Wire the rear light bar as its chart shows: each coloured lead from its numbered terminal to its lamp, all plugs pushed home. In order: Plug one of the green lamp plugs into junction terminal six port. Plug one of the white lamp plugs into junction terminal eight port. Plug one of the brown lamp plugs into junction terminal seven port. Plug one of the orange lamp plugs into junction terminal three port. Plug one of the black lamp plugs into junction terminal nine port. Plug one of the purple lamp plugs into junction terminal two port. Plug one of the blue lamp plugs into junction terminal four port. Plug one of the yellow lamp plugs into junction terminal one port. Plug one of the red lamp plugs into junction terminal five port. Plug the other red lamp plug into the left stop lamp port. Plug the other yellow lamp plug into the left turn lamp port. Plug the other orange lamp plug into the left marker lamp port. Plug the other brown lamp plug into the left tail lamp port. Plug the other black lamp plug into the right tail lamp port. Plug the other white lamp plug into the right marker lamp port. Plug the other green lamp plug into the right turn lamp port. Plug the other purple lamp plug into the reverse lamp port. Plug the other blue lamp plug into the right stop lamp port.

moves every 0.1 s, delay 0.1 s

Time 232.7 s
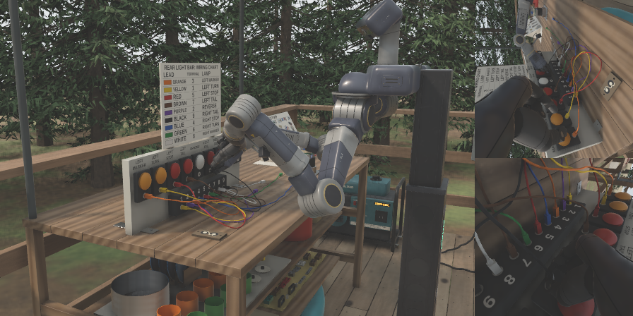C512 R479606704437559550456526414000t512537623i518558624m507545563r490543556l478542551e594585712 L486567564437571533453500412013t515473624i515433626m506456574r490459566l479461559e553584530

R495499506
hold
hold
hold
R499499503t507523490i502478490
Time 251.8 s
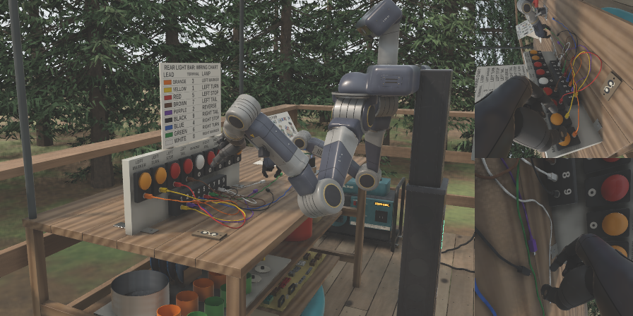C512 R537619736500581559400500499012t515527624i515566625m506544574r490540566l479539560e630609687 L486568564438571533453500412013t515473624i515433626m506456574r490459566l479461559e553584530

R500510500507493501500
R500515500510490502500
R500516500512490502500
R500516500512490502500
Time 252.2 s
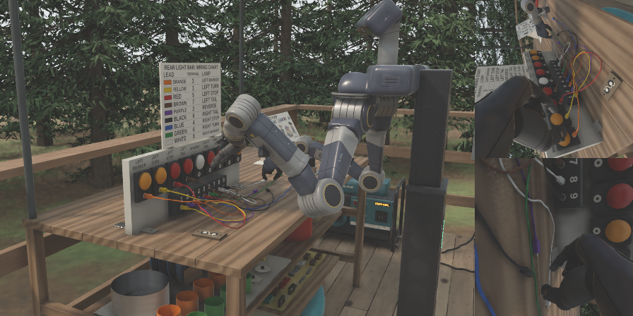C512 R536625736490572569401499487012t515527624i515566625m506544574r490540566l479539560e634610678 L486568564438571533453500412013t515473624i515433626m506456574r490459566l479461559e553584530

R499516501511489501500
R500517502509491501500
R500518501506495501500
R500517500t500502500i500499500
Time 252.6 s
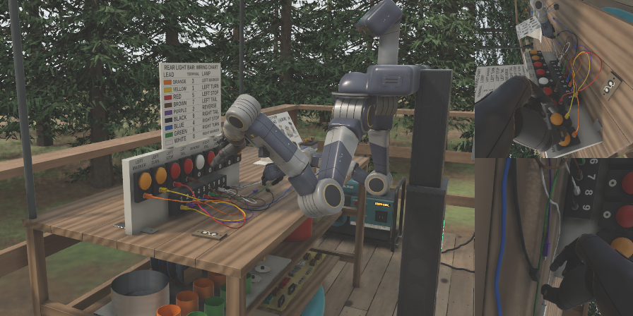C512 R535631737481563575403500475012t515527624i515566625m506544574r490540566l479539560e637610670 L486568564438571533453500412013t515473624i515433626m506456574r490459566l479461559e553584530

R501514501t500506499i501494499m500500499r500500499l500500499
R502510501t500501500i500499500m499500500r500501500l501500500
Rt500506499i501494499m500500499r500500499l500500499
Rt500500501i500500501m500500501r500500501l500500501
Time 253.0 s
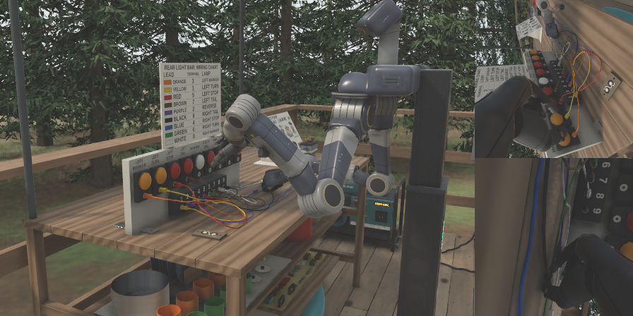C512 R535636737480562576403501474007t515531624i515563625m506544574r490540565l479539559e637610669 L486568564438571533453500412013t515473624i515433626m506456574r490459566l479461559e553584530

R501501500500499500500t500503499i500497499r499500500l500500499
Rt501508498i501491498m500500497r500501498l500500498
Rt501514496i502486496r500500497l501500497
hold
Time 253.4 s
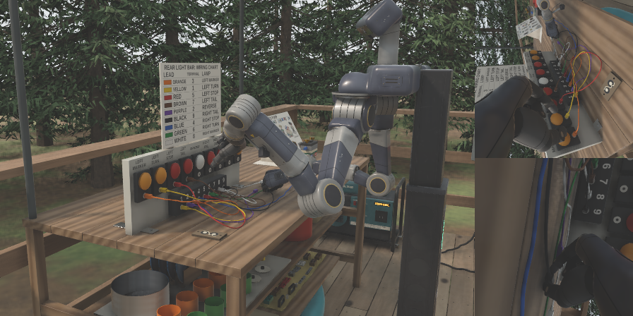C512 R535636737479561576404500473001t515536623i516560625m506544571r490541564l479539558e637610669 L486568564438571533453500412013t515473624i515433626m506456574r490459566l479461559e553584530

Rm500500497r500500497l501501497
Ri502488496m500500497r500500497
Rt501511497i502487496m500500497l500500498
Rm500500497r500500497l500500498
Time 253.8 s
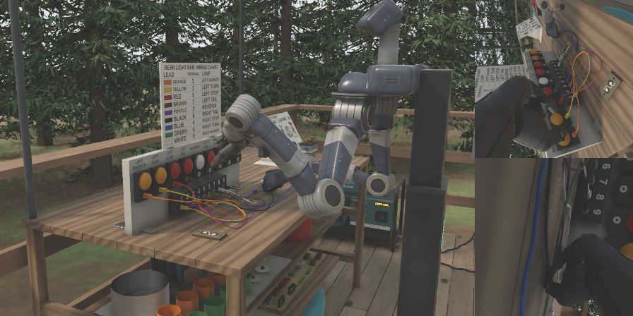C512 R535636737479561576404500473000t515536623i516559625m506544568r490540561l479540555e637610669 L486568564438571533453500412013t515473624i515433626m506456574r490459566l479461559e553584530

R502495501t502518493i503481492m500500497l500500498
R502486501t503524490i505475489m500500497r500501497l500501498
R500473500501497500500t503521491i504478490m500500497l500501498
R499462497502492498500t502514495i503485495r500501498
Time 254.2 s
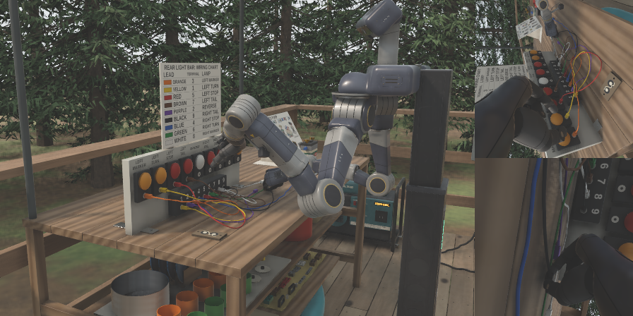C512 R535630737478561576404501472000t515536624i516558625m507544565r490541558l478541552e637610670 L486568564438571533453500412013t515473624i515433626m506456574r490459566l479461559e553584530

R492459488502487497500t501511496i501489496m500501498l500501499
R480464474503484496500t502512496i500487495r500501499l500501499
R471472464503483496500t502511497i500488496
R468479460503482496500r499501499e483493542
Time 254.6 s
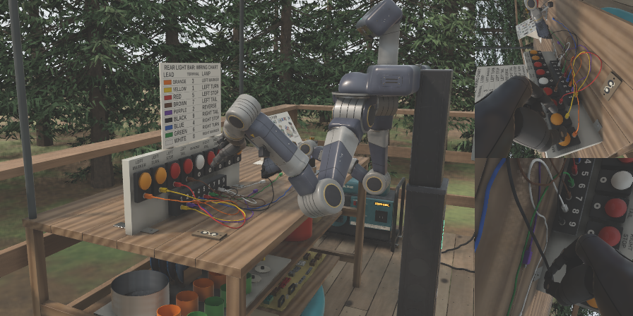C512 R526615726465560572413508451001t515536624i516558625m507545563r490542556l478542551e633610682 L486567564437571533453500412013t515473624i515433626m506456574r490459566l479461559e553584530

R467482459504482495500t502514495i502486495r499501499
R468483460504482495500t502513496i502487495
R466483460503482496500t502511496i502488496
R463485462503482496500t503514495i503486494r500501500
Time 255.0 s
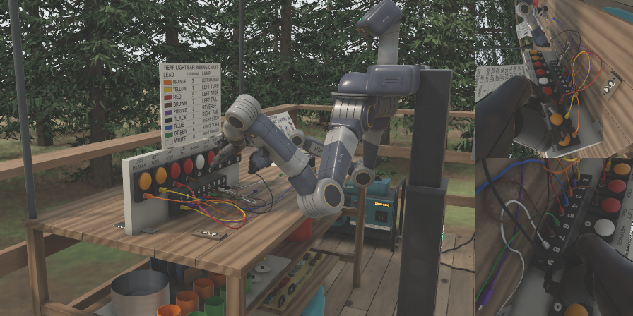C512 R513608710452559565428516433001t515536624i516559625m507545563r490543556l478542551e621604700 L486568564438571533453500412013t515473624i515433626m506456574r490459566l479461559e553584530

R460489470503482496500t503517494i503483493
R456495483503482496500t503520493i503481492
R458499496502485497500t503522491i503479491
R466502504501490499500t504525489i505476489
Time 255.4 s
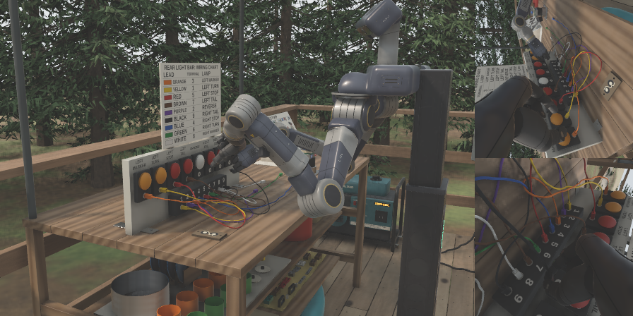C512 R493605699441559555449525418000t515536624i516558625m507545563r490543556l478542551e603592711 L486568564437571533453500412013t515473624i515433626m506456574r490459566l479461559e553584530

R475503508500494500500t504526488i505475488
R483502508500497500500t504525489
R491500506
R497500503t503518493i503481492
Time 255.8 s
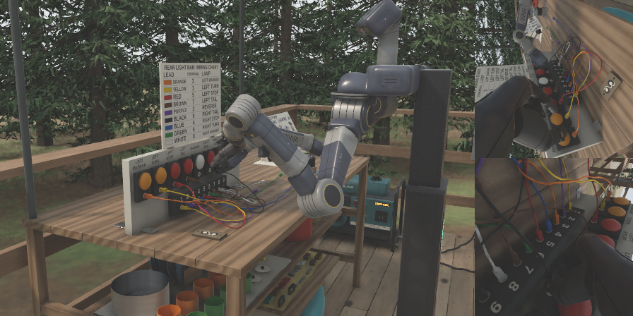C512 R482606702438560550456526414000t515537624i516558625m507545563r490543556l478542551e596587712 L486568564437571533453500412013t515473624i515433626m506456574r490459566l479461559e553584530

Rt503510497i502489497
Ri502489496
R502499501
hold
